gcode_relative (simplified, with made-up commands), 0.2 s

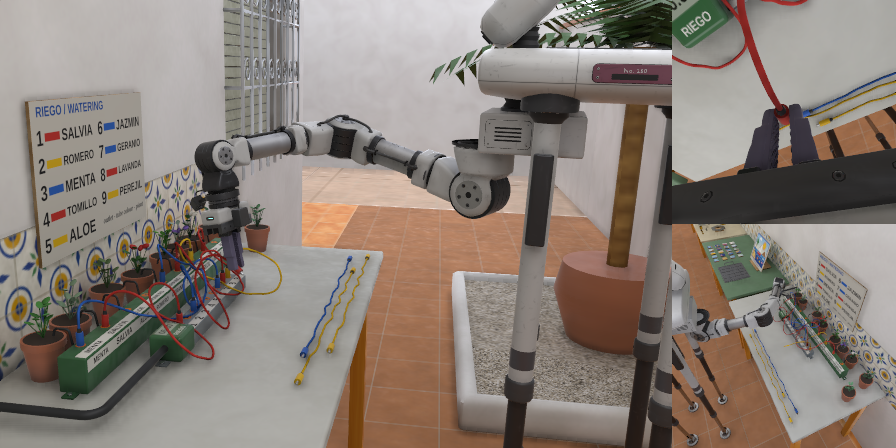R 702 249 186, -20 2 -98, -10 -99 1, 12. Base. Camera 89 1435 592, 31 -92 -23, -95 -32 2

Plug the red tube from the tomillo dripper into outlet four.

G91 G1 X27.1 Y-27.6 Z-1.7 A-0.5 B-6.9 C4.0 S0.3
